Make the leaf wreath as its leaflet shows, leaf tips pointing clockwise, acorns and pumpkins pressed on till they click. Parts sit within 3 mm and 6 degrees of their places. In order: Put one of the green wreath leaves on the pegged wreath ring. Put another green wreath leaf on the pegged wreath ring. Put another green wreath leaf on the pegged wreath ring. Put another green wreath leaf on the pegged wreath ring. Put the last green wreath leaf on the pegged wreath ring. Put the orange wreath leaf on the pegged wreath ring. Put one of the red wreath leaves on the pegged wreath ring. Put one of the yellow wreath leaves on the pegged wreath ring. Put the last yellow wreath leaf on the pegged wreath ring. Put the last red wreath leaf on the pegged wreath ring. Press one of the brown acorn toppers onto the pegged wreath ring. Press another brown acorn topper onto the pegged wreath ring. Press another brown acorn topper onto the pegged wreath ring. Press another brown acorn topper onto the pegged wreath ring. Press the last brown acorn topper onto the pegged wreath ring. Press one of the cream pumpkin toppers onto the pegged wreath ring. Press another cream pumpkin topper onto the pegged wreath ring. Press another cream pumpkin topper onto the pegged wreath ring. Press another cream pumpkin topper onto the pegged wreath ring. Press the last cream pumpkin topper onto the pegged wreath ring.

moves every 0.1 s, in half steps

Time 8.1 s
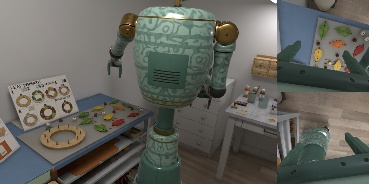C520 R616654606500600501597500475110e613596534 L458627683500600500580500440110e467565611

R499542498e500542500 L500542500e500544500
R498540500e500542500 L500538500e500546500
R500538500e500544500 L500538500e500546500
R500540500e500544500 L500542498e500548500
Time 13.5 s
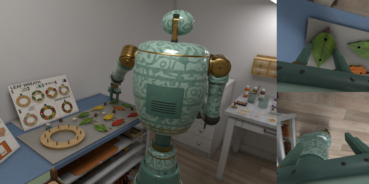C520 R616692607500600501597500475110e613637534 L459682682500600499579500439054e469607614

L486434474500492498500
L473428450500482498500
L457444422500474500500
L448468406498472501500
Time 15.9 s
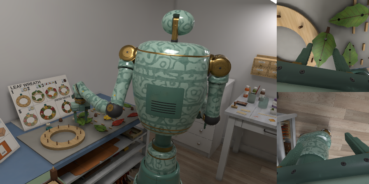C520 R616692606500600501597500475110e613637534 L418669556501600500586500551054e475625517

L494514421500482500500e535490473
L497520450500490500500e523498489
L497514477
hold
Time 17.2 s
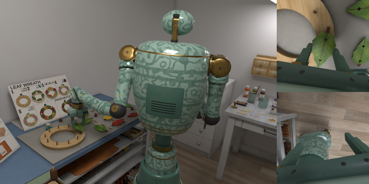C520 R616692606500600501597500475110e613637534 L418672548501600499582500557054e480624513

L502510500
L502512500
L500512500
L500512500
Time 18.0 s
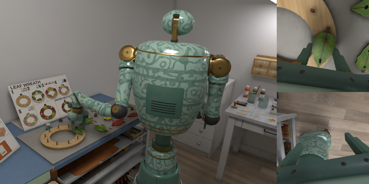C520 R616692606500600501597500475110e613637534 L418680548501600499582500557054e481626515

hold
hold
L500500500500500500511
hold
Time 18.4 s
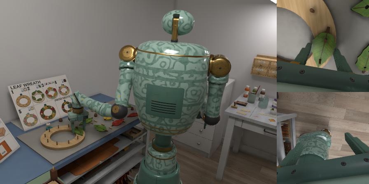C520 R616692606500600501597500475110e613637534 L418680548501600499582500557065e481626515

hold
hold
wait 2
L500476502
L501452513500498500500e491496496
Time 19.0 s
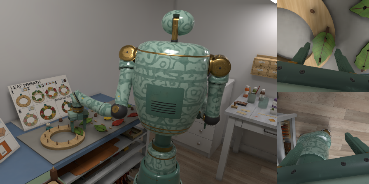C520 R616692606500600501597500475110e613637534 L418677548501600499582500557065e481626515

L504444546e477502509
L506454581500496500500e461508526
L508472607500494500500e455514541
L512486614500494500500e458518556
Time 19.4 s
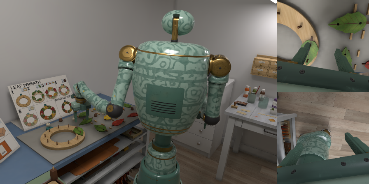C520 R616692606500600501597500475110e613637534 L419669565500600499580500560065e475627520

L518494615500494500500e465520564
L523496614500494498500e469520569
L527498613502494499500e470516567
L529498612502494500500e459504554
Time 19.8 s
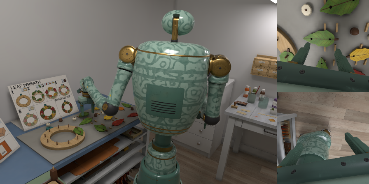C520 R616692606500600501597500475110e613637534 L424669589501600499578500563065e468631533

L536500609500494500500
L540500608500494500500
L547498607502494499500e470500565
L552498605502494500500e475496564
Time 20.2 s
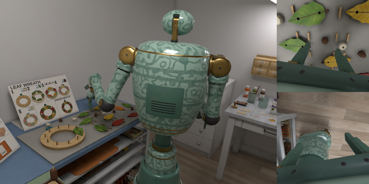C520 R616692607500600501597500475110e613637534 L433669612500600498575501567065e460631547

L555498599502494500500e493502572
L559498598502494499500e514506581
L566500596502494499500e524506584
L570500595
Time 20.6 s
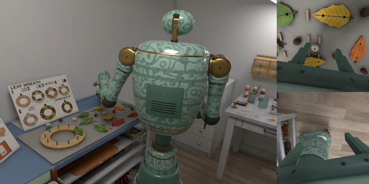C520 R616692606500600501597500475110e613637534 L446669632500600499572501570065e461632563

L574498589502496500500
L576498586502494500500
L581500583502492499500
L586500580500494498500
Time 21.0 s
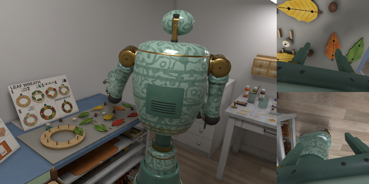C520 R616692606500600501597500475110e613637534 L462669650500600499569501573065e469631579

L589500576500494498500
L590504572502494500500
L589516566502494500500
L585530557502496499500
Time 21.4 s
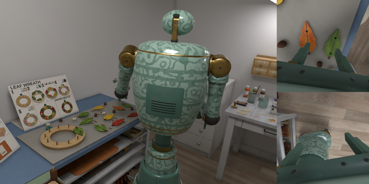C520 R616692606500600501597500475110e613637534 L480671665500600498565501576065e478627593

L561538539502496499500
L534540520
L511526507
L502512500
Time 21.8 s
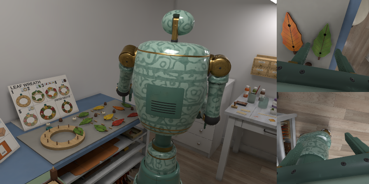C520 R616692606500600501597500475110e613637534 L486677669500600499564501577065e481625598

L500502498
hold
L500502498
L501516496
L501530494
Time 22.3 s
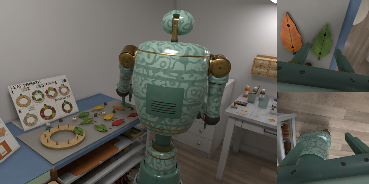C520 R616692606500600501597500475110e613637534 L486679669500600499564500576065e481625597

L501534496
L500526498
L500516500
hold
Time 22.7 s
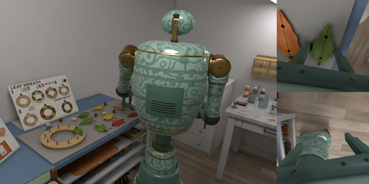C520 R616692606500600501597500475110e613637534 L487684668500600499564500576065e480625597

hold
hold
L500500498500500498460
L500500498500500498460
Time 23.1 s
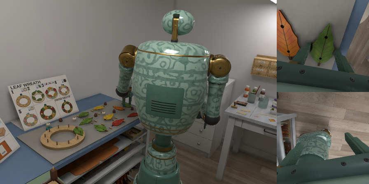C520 R616692606500600501597500475110e613637534 L487685668501600499565500576054e480625597

L500500500500500500460
L500500500500500500490
L500500500500500500490
L500500500500500500490
hold
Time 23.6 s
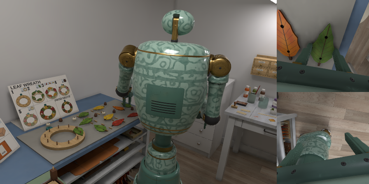C520 R616692606500600501597500475110e613637534 L487685668501600499564500576054e480625597

hold
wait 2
L500478500
L497456495500502500500
L484436480500514500500
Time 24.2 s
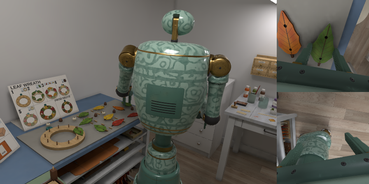C520 R616692607500600501597500475110e613637534 L486680668501600500565500576054e480626596

L468430460500528500500
L449444439500538500500e468520451
L433466425498542501500e453520440
L427486417498546501500
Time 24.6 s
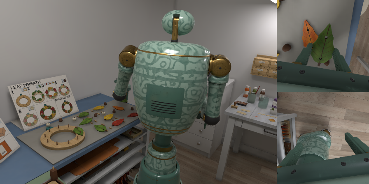C520 R616692606500600501597500475110e613637534 L477669657501600501581499558054e474630586

L427496415498546501500
L428500413498548501500
L426500413498548501500
L425500415498546500500e443490417
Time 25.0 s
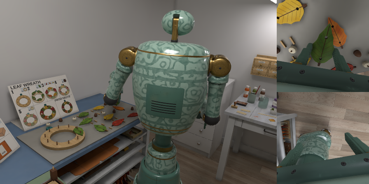C520 R616692606500600501597500475110e613637534 L462668640500600500596500528054e461631569

L425500415498546500500e452486415
L425500415498546500500e458484414
L428500413498548501500e464482416
L427500415500546502500e472480417
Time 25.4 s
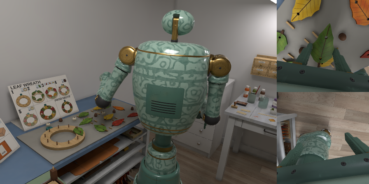C520 R616692606500600501597500475110e613637534 L447669622501600500600499495054e453628552

L427500415500546502500e482478420
L427500415498546500500e489476424
L427500415498546500500e494476429
L427500415500546502500e497476434
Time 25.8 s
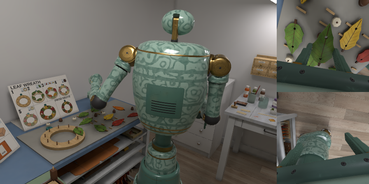C520 R616692606500600501597500475110e613637534 L431669604501600500593499463054e450623536

L429500416500546502500e500478438
L429498416500546502500e503478443
L427500415500546500500e503478451
L427500415500546502500e502476455
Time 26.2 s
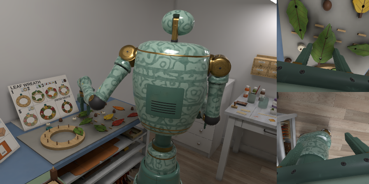C520 R616692606500600501597500475110e613637534 L417669587501600500576499435054e450618524

L427500415500546502500e501478461
L429500416498548501500e501480469
L429500418500546502500e498482475
L431504418500546502500e496482481
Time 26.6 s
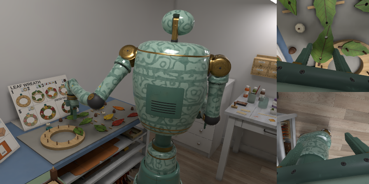C520 R616692606500600501597500475110e613637534 L401669569501600500550499413054e450614517

L436510423500542500500e494488488
L452518443500530502500
L472526469500516502500
L489518487
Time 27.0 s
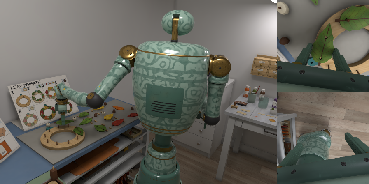C520 R616692606500600501597500475110e613637534 L391672557500600500530500405054e450613515

hold
hold
hold
L502502499
L503504497
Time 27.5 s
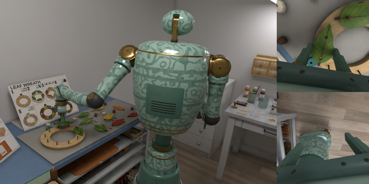C520 R616692606500600501597500475110e613637534 L391673556500600500529500404054e450613516

L501506496
L500508498
L500508498
L500510500
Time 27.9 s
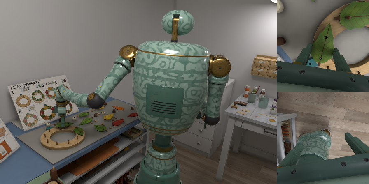C520 R616692606500600501597500475110e613637534 L391675556500600500529500404054e450613516

L500520500
L500530500
L500526500
L500514500
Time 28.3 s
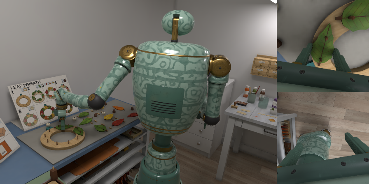C520 R616692606500600501597500475110e613637534 L391680556500600500529500404054e451615517

hold
hold
L500500500500500500511
hold
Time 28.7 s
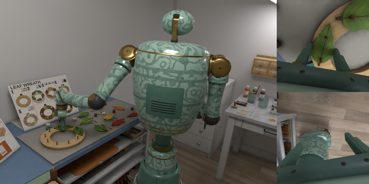C520 R616692606500600501597500475110e613637534 L391680556500600500529500404059e451615518

hold
hold
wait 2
L502478500
L507456506500498500500
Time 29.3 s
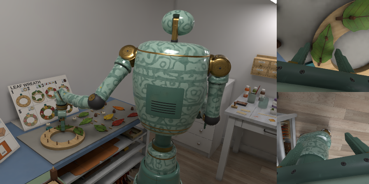C520 R616692606500600501597500475110e613637534 L391679556500600500529500404065e451615517

L527446525500486498500e501490486
L548450548503474497500e506498493
L565466565505464495500e508506500
L573484575506458493500e508512508
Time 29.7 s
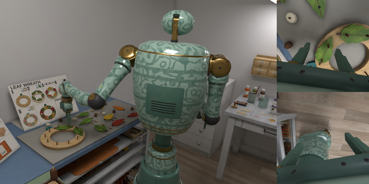C520 R616692606500600501597500475110e613637534 L400669565501600502544501410065e452614515

L576498577506456491500e508518516
L574506577504456491500e511522523
L571520572504458491500e518530529
L561534564504460493500e523534532
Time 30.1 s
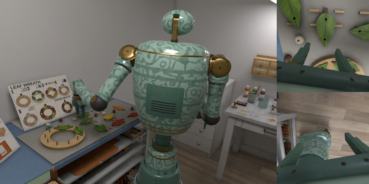C520 R616692606500600501597500475110e613637534 L415670580505600506570500429065e455618519

L541540543503472495500e524530528
L522538522503484497500e520522519
L509524506e512512511
L502508500500498500500
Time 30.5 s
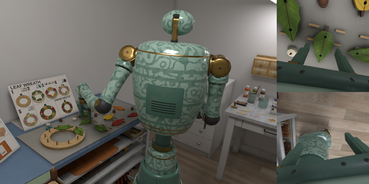C520 R616692606500600501597500475110e613637534 L421678586507599508580499439065e459623523

L500500500500500500500
hold
L500502500
L498510500
L500520500
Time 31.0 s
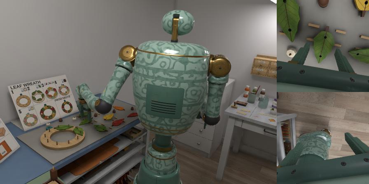C520 R616692606500600501597500475110e613637534 L421679586507599508580499439065e459624524

L501522502
L502518500
L500510500
L500504500
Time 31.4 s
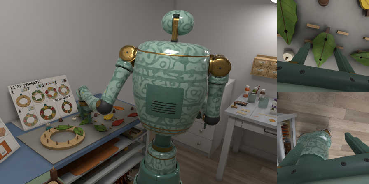C520 R616692606500600501597500475110e613637534 L421683586507599508580499439065e460625525

L500502500
hold
hold
L500498500500500500460
